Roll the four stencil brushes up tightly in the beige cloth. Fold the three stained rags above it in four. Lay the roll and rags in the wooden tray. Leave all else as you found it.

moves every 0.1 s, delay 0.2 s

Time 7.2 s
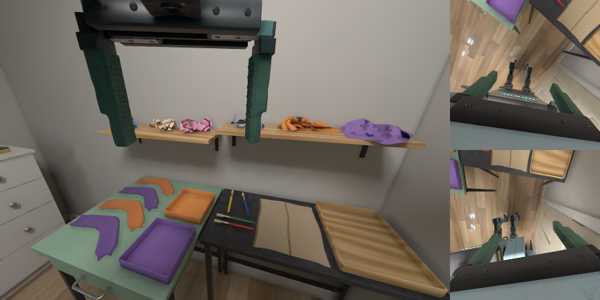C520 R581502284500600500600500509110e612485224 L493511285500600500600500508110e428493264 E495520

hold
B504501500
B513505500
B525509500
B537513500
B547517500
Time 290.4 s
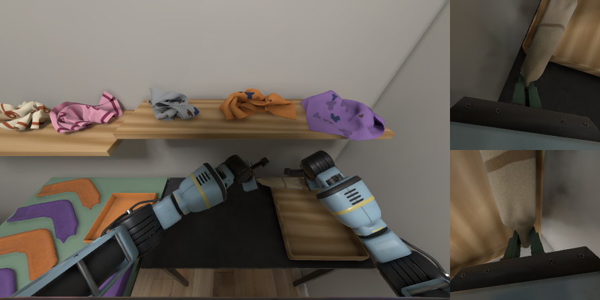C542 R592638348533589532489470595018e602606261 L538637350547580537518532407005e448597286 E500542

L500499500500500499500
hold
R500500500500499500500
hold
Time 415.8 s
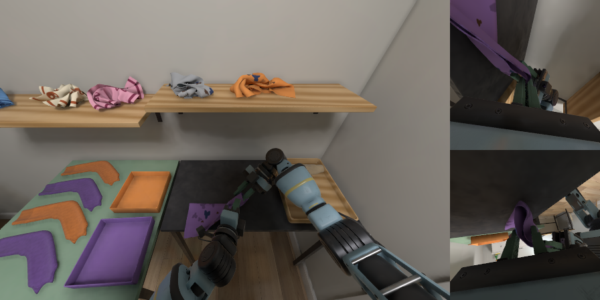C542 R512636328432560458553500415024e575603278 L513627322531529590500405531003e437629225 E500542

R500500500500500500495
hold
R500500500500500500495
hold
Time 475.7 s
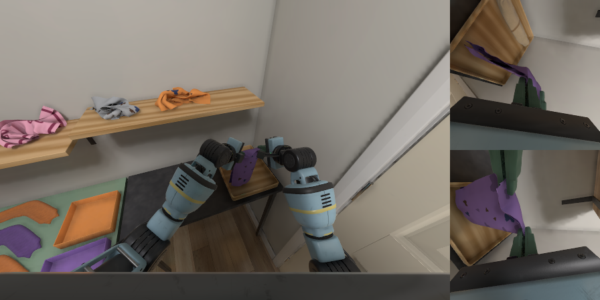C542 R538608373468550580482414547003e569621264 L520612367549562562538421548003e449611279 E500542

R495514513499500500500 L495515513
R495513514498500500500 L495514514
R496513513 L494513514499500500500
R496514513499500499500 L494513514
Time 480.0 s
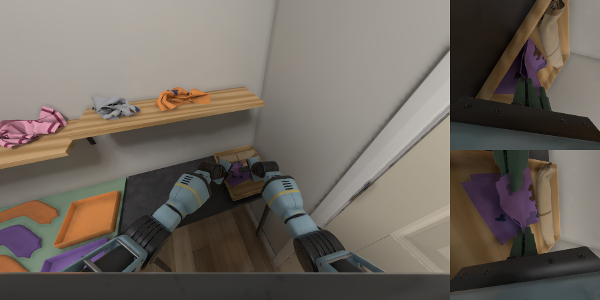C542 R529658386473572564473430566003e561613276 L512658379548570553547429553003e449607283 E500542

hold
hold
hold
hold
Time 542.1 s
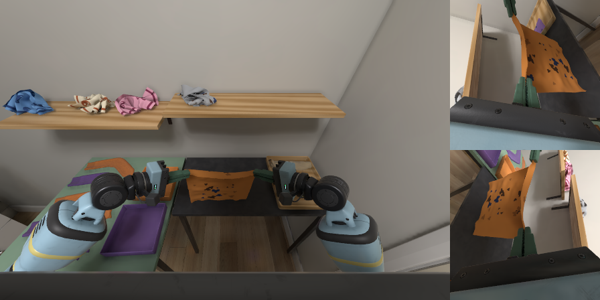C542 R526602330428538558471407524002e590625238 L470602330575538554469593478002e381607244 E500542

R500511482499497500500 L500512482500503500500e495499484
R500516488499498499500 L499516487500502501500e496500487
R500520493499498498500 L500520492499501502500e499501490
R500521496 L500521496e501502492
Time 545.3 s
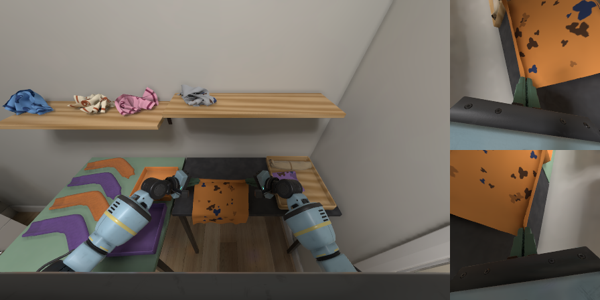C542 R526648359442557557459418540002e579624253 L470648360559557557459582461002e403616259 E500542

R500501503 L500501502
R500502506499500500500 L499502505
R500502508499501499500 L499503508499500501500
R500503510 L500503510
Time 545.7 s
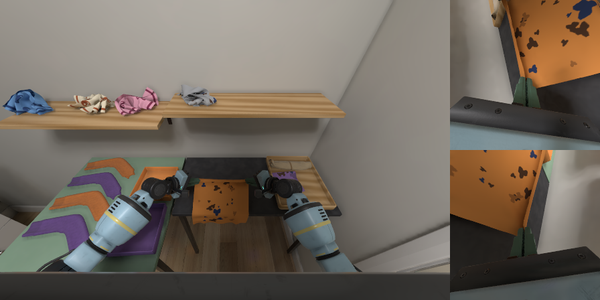C542 R526649360442558557459418540002e579624254 L470649360559557557459582460002e403616260 E500542

R501504511499501499500 L500503511499499501500
R501504511 L500504511499499501500
R500503511499500499500e493497510 L499504511499499501500
R500503511 L499503511
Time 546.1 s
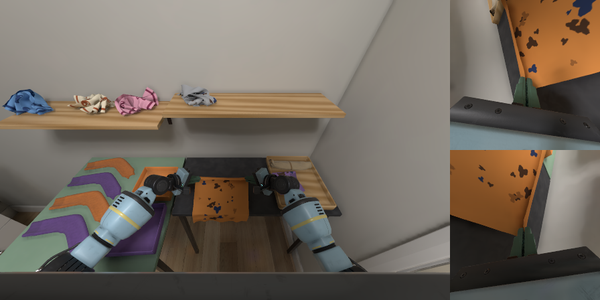C542 R526650364443559557459419542002e577623258 L470650364558559556458581459002e405615263 E500542

R500503509499501499500 L499503509500499501500
R501502506 L500502507
R501501503 L500501503499500501500
hold
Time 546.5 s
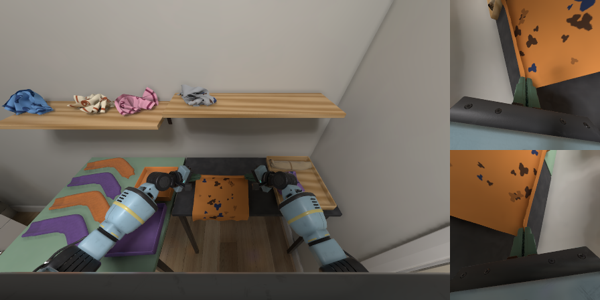C542 R526651368444560557458420543002e575621262 L470651369557560556457580458002e407614267 E500542

L499500500
hold
hold
hold
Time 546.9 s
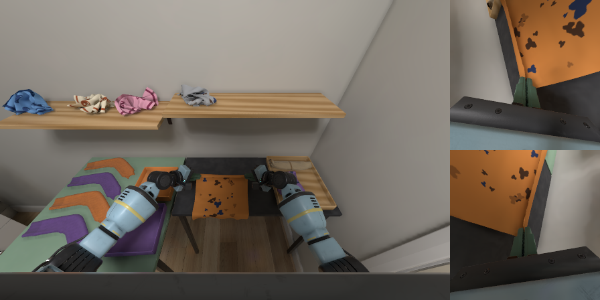C542 R526652369444560557458420543002e575621263 L470652369557560556457580458002e408613268 E500542

hold
hold
hold
hold
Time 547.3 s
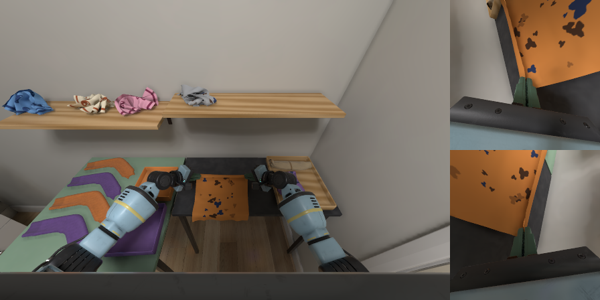C542 R526652369444560557458420543002e575621263 L470652369557560556457580458002e408613268 E500542

hold
hold
hold
hold
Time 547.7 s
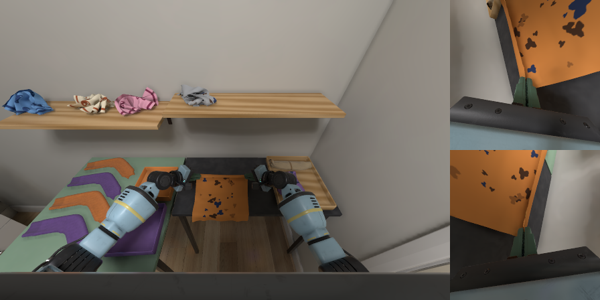C542 R526652369444560557458420543002e575621262 L470652369557560556457580458002e408613268 E500542

hold
hold
hold
hold
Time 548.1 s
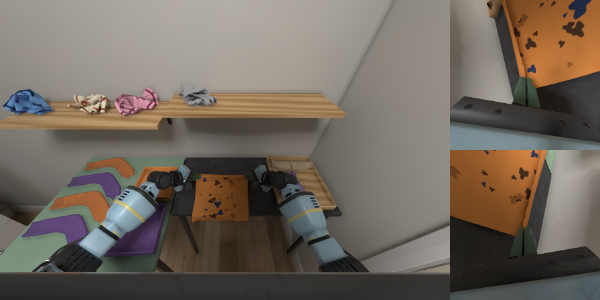C542 R526652369444560557458420543002e575621262 L470652369557560556457580458002e408613268 E500542

hold
R500500502 L500500502
R500501504500500499500 L500500505
R500501507499500499500 L500501507
R500501509 L500501508499500501500
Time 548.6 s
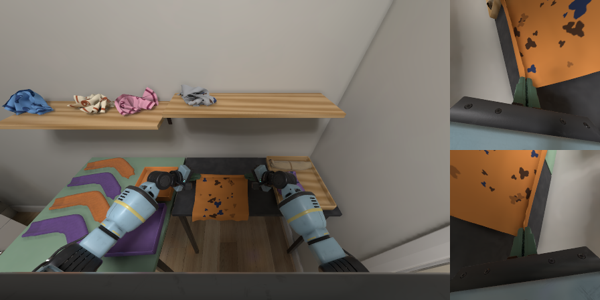C542 R526652369444560557458420543002e575621263 L470652369557560556457580458002e408613268 E500542

R500501508499500499500 L500501507
R500501505 L500500506
R500500502 L500501503
hold
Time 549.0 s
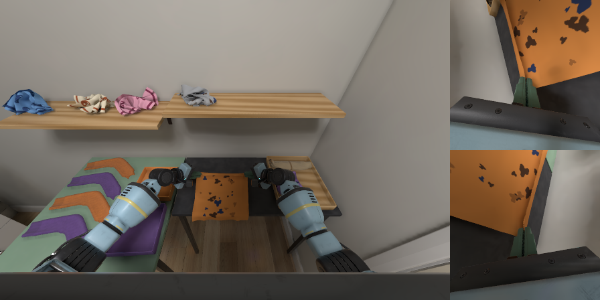C542 R526652373445562556457421544002e574619266 L470652373557561555456579457002e410612271 E500542

hold
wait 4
R500498498 L500498498
R500496496 L500495496
R500493491 L500492491
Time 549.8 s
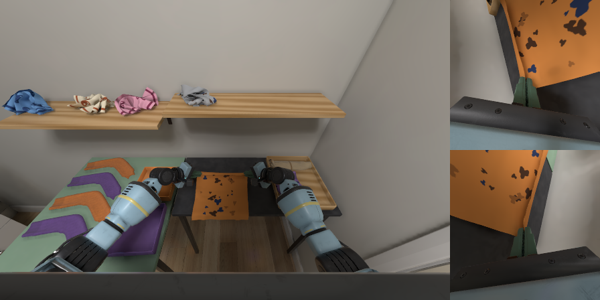C542 R526652373445562556457421544002e574619267 L470652373557561555456579457002e410612272 E500542

R500490486501500501500 L499491485
R499491482 L500491482501500499500e492506483
R500493480 L501493480
R500497479500501500500 L500497479500499500500
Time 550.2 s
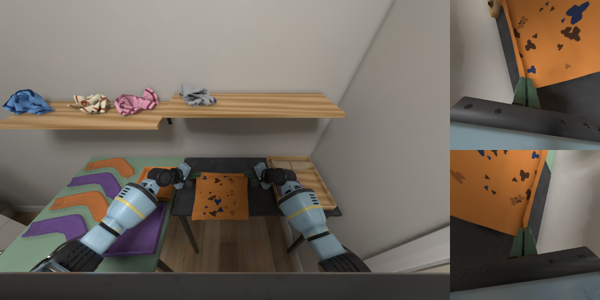C542 R526649369445561556457421544002e575620263 L470649369556561555456579457002e407613268 E500542

R500501479 L500501480499498501500
R499503479499501499500e500508480 L500504479
R500505479499502499500e498508480 L500505479499499501500
R499506478499502499500 L500506478499498501500
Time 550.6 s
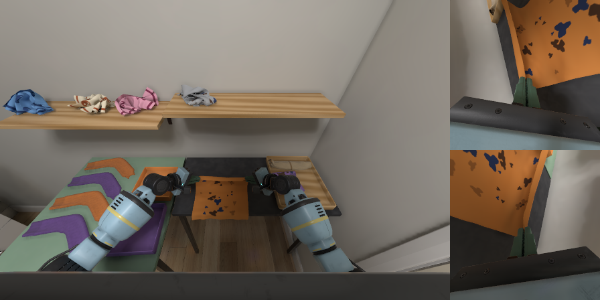C542 R526648361445561557458421544002e578624255 L470647361556561556457579457002e404615261 E500542

R500506479499502499500 L501505478
R500506479 L501506478499498501500
R499507479499501499500 L500507480499498501500
R500510480498502499500 L500509481499498501500
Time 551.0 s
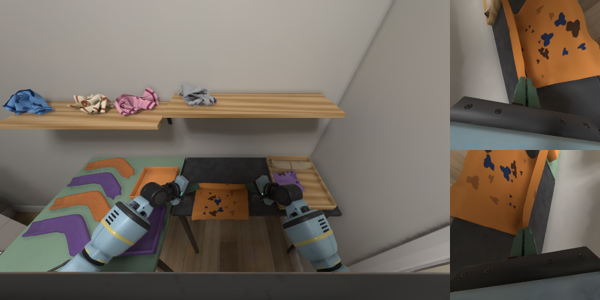C542 R526650351448563558458422546002e578627246 L470650351554562557457578455002e402618253 E500542

R500512481498502499500 L500511481499497501500
R500513482498501499500e496503481 L500513481498497501500e505507481
R500513481498501498500 L501513482498497501500
R500513482498501498500 L501514482498497502500
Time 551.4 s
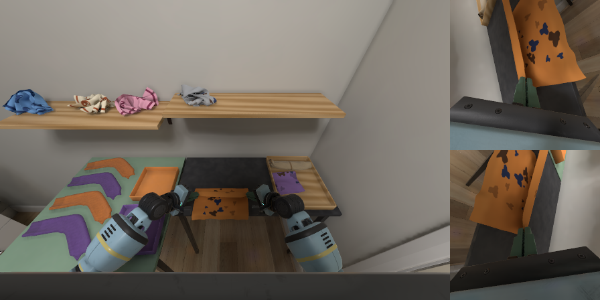C542 R526655341450565558458424549002e577629236 L470654341550564558458577452002e402621243 E500542

R499514482498501499500 L500514481498497502500
R500513482499501499500 L500513482498497501500
R500512482499501499500 L500512483499497501500
R500510485499500499500 L500510486
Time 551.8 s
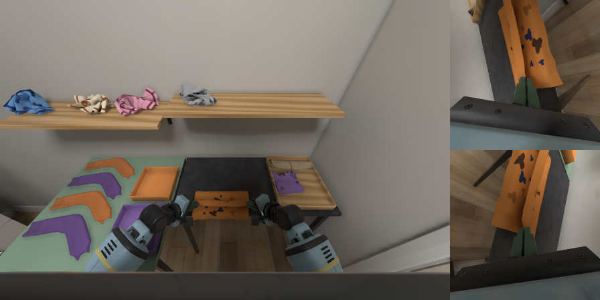C542 R526660334452567557457426552002e577629230 L470660334546567558458574448002e403623237 E500542

R500508490499500499500 L500508489499498501500
R500504495
L500501499500500500500
L500500500
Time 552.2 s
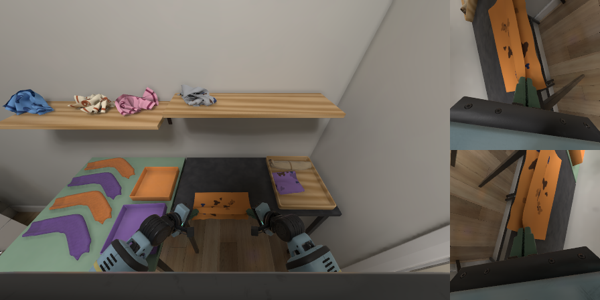C542 R526664328454568556457427553002e577629224 L470664328543568559459573445002e404624231 E500542

hold
hold
R500501498 L500501498
R501501496 L499501496
hold
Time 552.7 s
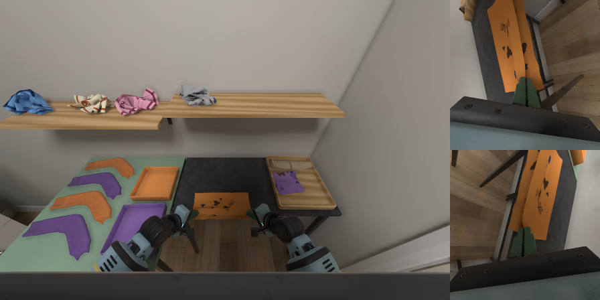C542 R526664328454569556457427553002e577629224 L470664328543568559459573445002e404624231 E500542

R500500499
hold
hold
L500500500
hold
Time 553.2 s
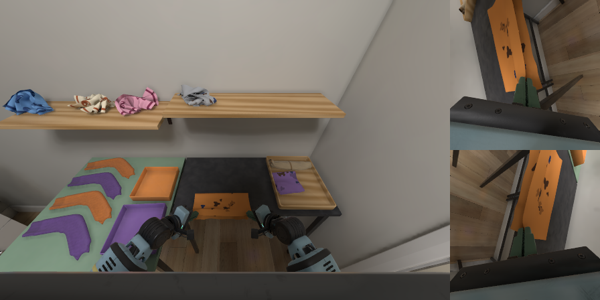C542 R526665327454569556457427553002e578629223 L470664327544568559459573445002e404624230 E500542

R500500500500500500516 L500500500500500500516
hold
hold
hold
hold
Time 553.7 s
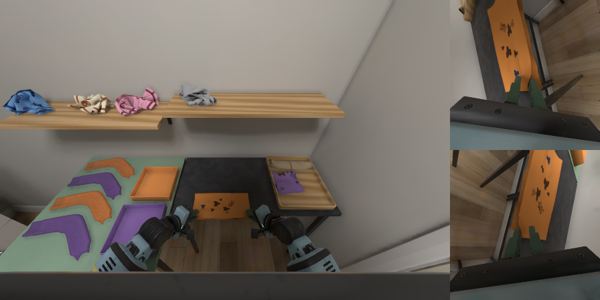C542 R526665327454568556457427553018e578629223 L470664327544568559459573445018e404624230 E500542

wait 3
R501499499 L500499499
R502497498 L498497497
R504494495 L496494495
R506492493e503499492 L495492493
R507489492e503499491 L494489491
R506487492 L494488491e494498491
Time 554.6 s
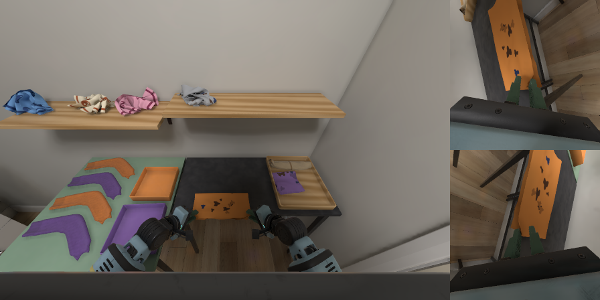C542 R527663325454569556457427553018e579629222 L469663326543568559459573445018e403623229 E500542

R506485492 L494485492
R506482492 L495481492
R506482494 L495482493
R504486495 L496486495
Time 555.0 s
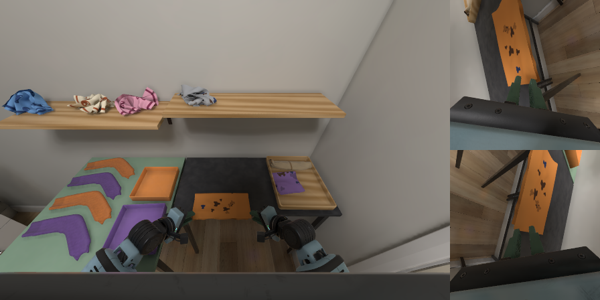C542 R529657322454569556457427553018e581628218 L466657322543568559459573445018e399622225 E500542

R502491497 L498491497
R501496499
L500499500
hold
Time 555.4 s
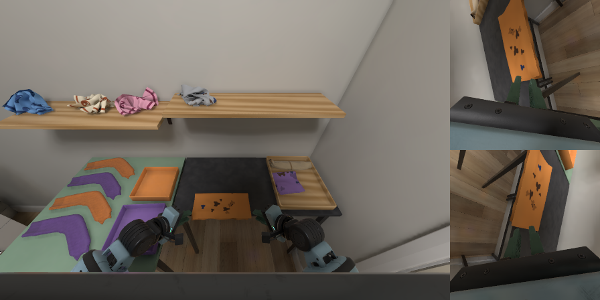C542 R531651319454569556457427553018e583628217 L464651319543568559459573445018e396620224 E500542

L500500500
Le495497503
Le484490512
Le476484519
